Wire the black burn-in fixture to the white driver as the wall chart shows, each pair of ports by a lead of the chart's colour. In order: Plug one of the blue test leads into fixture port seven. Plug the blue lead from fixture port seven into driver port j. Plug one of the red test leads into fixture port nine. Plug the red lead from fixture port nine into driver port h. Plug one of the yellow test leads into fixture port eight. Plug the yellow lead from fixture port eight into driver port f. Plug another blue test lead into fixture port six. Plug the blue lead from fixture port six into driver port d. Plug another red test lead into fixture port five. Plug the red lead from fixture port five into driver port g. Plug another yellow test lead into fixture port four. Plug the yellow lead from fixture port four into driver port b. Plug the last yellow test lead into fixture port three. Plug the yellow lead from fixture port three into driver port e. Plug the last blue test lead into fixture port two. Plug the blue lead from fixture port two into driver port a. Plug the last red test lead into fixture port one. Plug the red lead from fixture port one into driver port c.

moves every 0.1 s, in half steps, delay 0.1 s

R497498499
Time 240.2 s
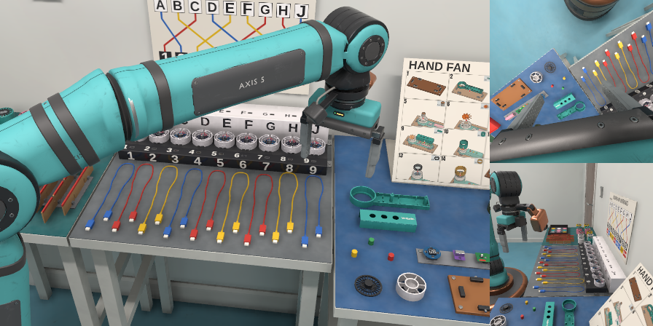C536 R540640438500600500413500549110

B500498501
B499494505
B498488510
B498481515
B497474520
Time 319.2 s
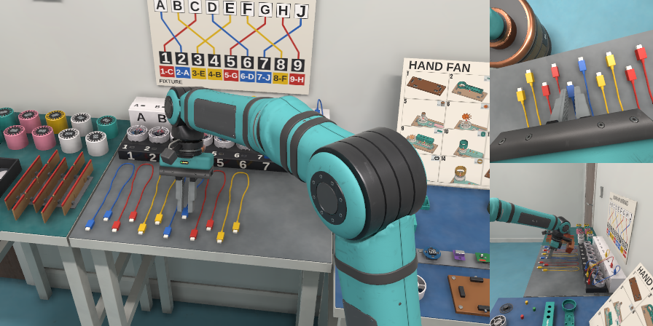C536 R466695472495594466401500514013

R536480553549500492500
R540482555549500492500
R540482555549500492500
R540482555551500491500
R540480555551500491500
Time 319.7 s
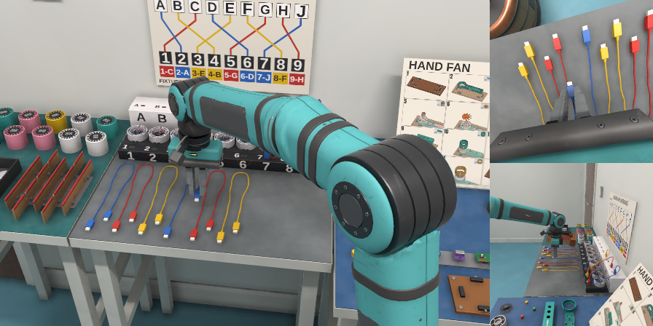C536 R473691482499600497401500514013

R540478555551500491500
R540478555551500491500
R540476555551500491500
R539476553551500491500
R539474553549500492500
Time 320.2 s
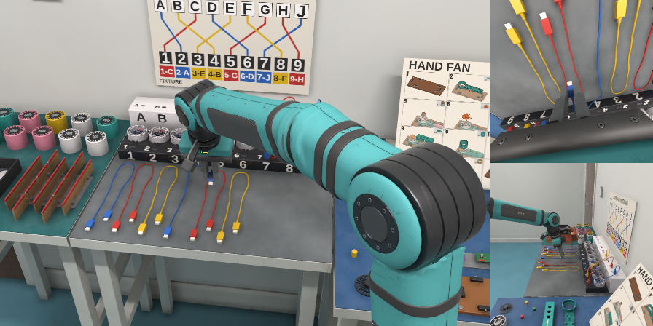C536 R480687493505595530401500514013

R539476553549500492500
R539474553549500492500
R539476553549498492500
R539480553549498492500
R540490555548498493500
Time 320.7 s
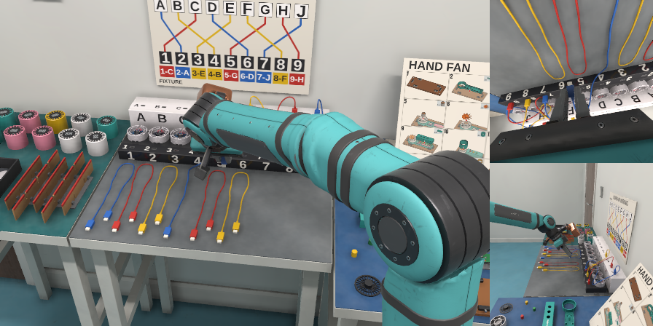C536 R488683504509580559401500515013

R540500558545500492500
R539512561543500493500
R538522563539500494500
R534524557534500494500
R528522546528498496500
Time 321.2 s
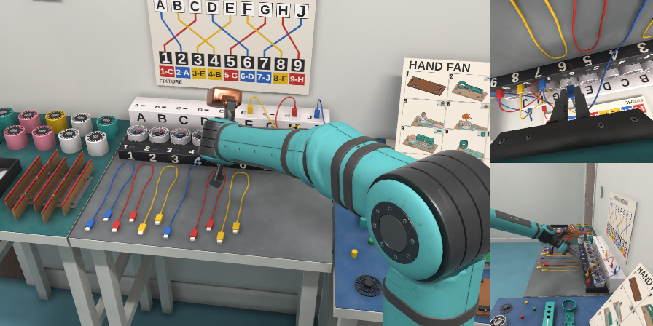C536 R495683516512558580401500514013

R517512530
R510506515
hold
hold
hold
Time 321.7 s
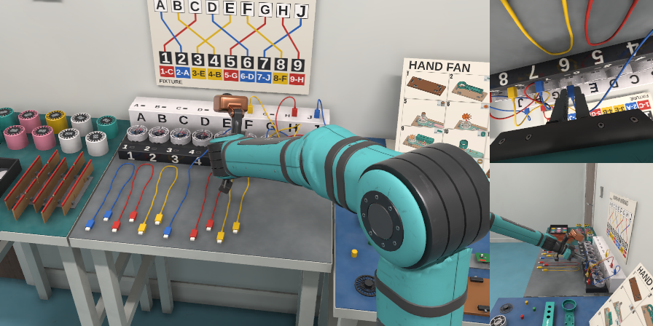C536 R498687522512548587401500513013

R502504499
R502512499
R503516498
R502516499
R502514499
R501516497
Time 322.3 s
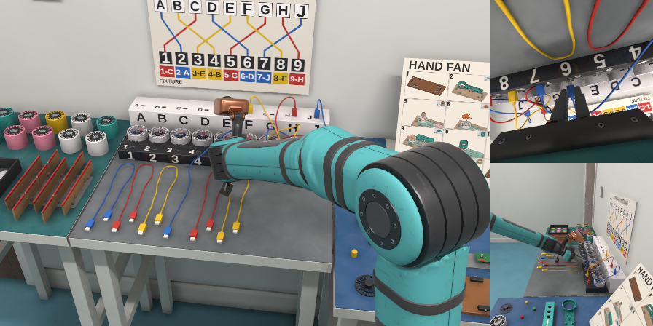C536 R499689522512548587401500514013

R501518497
R501518497
R501522497500502500500
R501528497
R502526499
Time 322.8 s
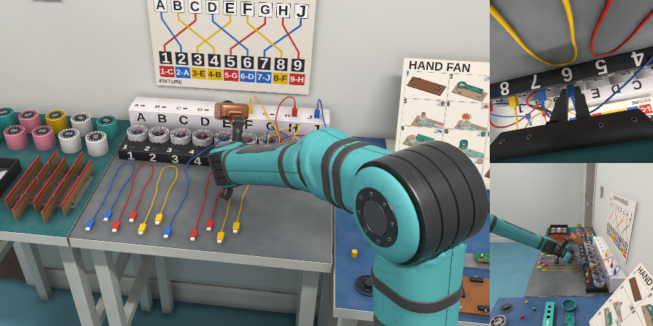C536 R499691522512547588401500514013

hold
hold
hold
R502508499
R502496499
R502494499
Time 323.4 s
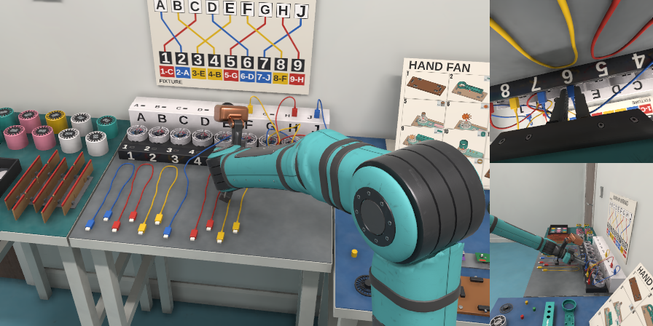C536 R499692522513545588401500514013

hold
hold
hold
R501494497502500499511
hold
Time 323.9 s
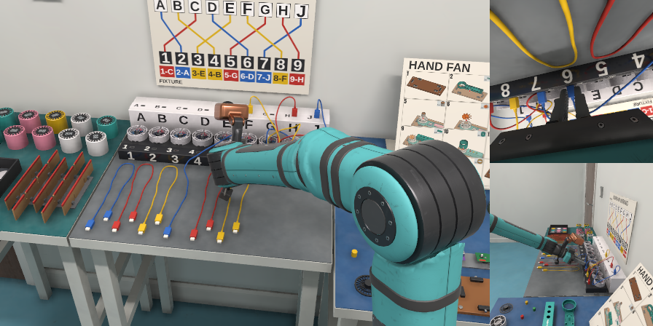C536 R499692522513548587401500514013

hold
hold
R500496496498500501500
R498492478489500502500
R492486458479500504500
R482484438467500504500
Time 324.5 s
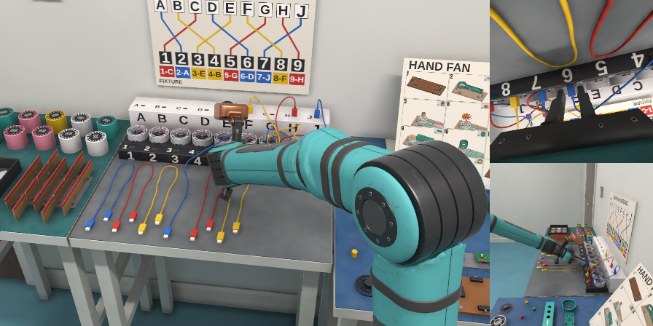C536 R499692522513548587401500514024

R471484429459500507500
R461492428453500509500
R453494430452500510500
R449498433449498509500
R446498435449498509500
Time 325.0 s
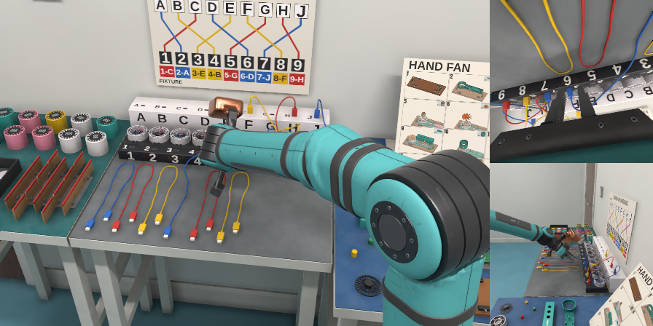C536 R494690509511569572401500515024

R446498435449498509500
R446496435449500509500
R448496434449500509500
R448496434449500509500
R449494433449500509500
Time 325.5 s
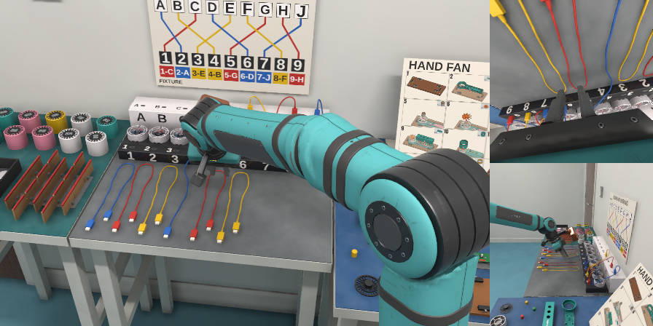C536 R484689497507589545401500514024

R449492433449500509500
R449492433448500508500
R449492433448500508500
R449490433448500508500
R449490433449502509500
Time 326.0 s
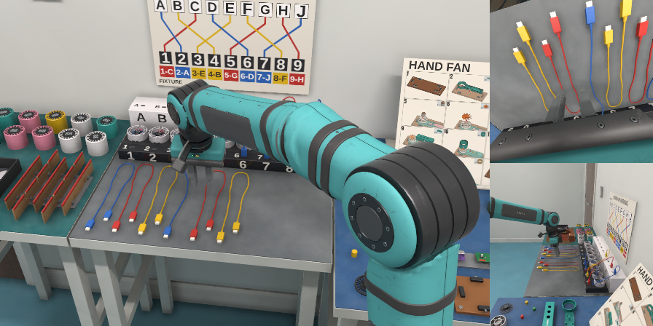C536 R474688484502599513401500514024

R449488433449502509500
R449486433449502509500
R449488433448500508500
R451488434449500506500
R454502439452500507500
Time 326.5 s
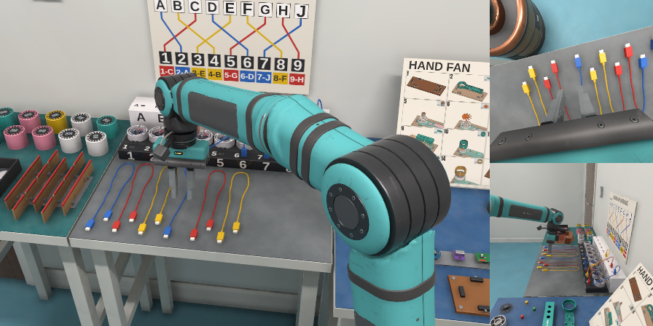C536 R464687471497598479401500514024

R460516445457500507500
R472536461469502503500
R486548478
R496540491493502500500
hold
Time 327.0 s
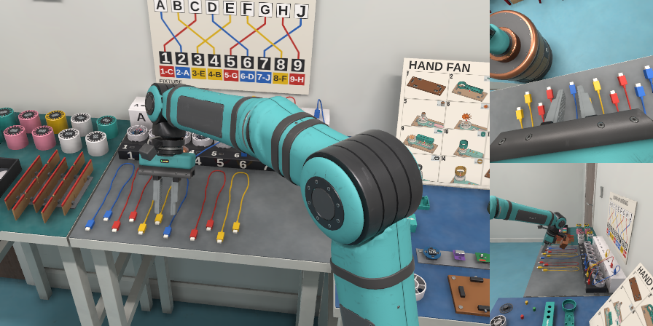C536 R456690461494589455401500514024

hold
hold
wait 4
R503498501
hold
hold
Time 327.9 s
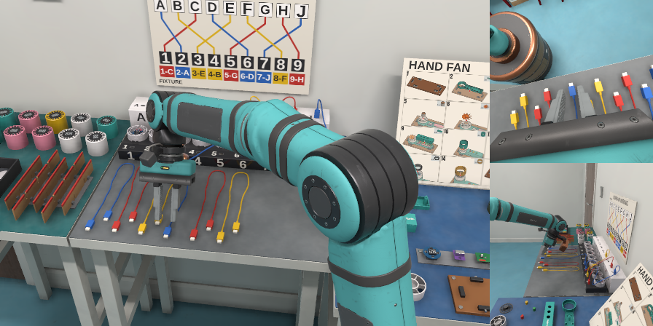C536 R456693461494588454401500514024

R502516499
R502534499
R502544499
R502540499
R502526499
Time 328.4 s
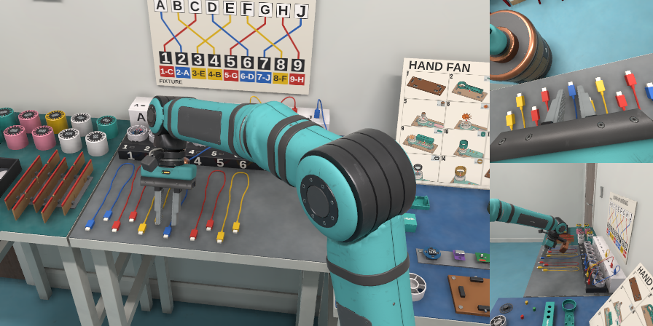C536 R457698461494588454401501515024

hold
hold
R501498497500500500476
hold
hold
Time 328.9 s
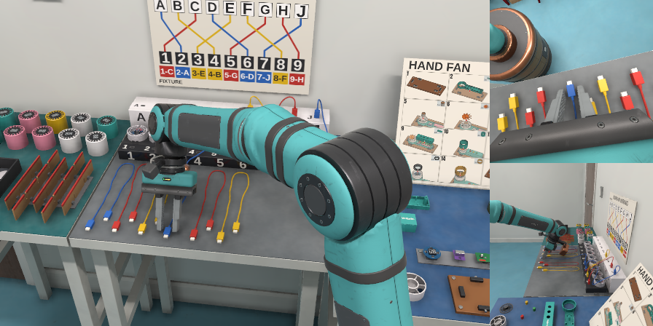C536 R457701461494588454401500515016

R502498499
R503494501501500502500
R505474511509500499500
R506450525519500497500
R510432546533500496500
R513426565542498495500
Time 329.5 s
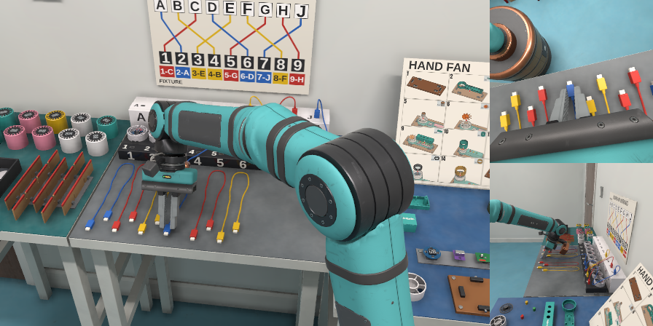C536 R457699462494590456401500515013

R516432585546500494500
R520438597548500493500
R521442603549500492500
R523444606549500492500
R523444606551500491500
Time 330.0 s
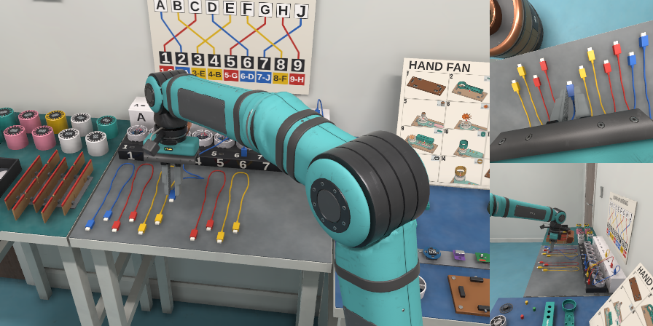C536 R460686478497599484401500514013

R523442606551500491500
R523444606551500491500
R523444606549500492500
R523450606549500492500
R523456606549500492500
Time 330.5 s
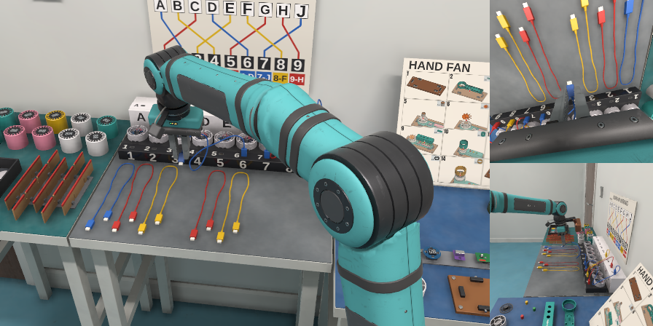C536 R463676499502599517401500514013

R522464605551500491500
R522472605551500491500
R521482603551500491500
R521488603551498494500
R520492601551498494500
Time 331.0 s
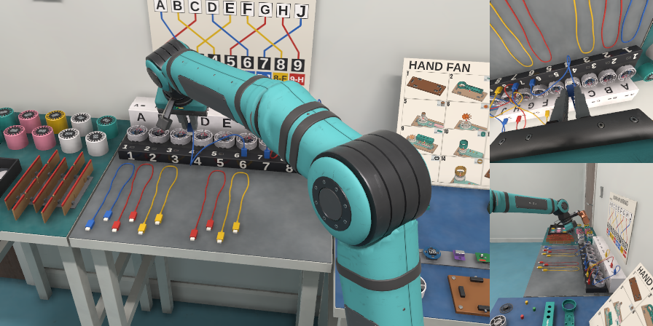C536 R467669519507588548401500515013

R522492600549498492500
R522496600549500492500
R522502600548500493500
R522514600545500492500
R521522599541500493500
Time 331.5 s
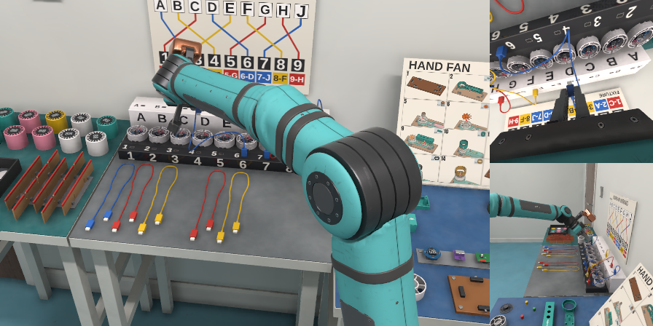C536 R471668539511568573401500514013

R518526586534500494500
R513526572528500496500
R510516546
R505508523511498498500
hold
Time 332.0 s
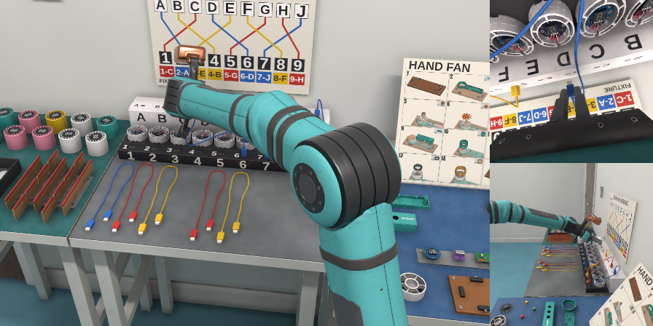C536 R474672556512549586401500514013

hold
hold
hold
R502504499
R502510499501502502500
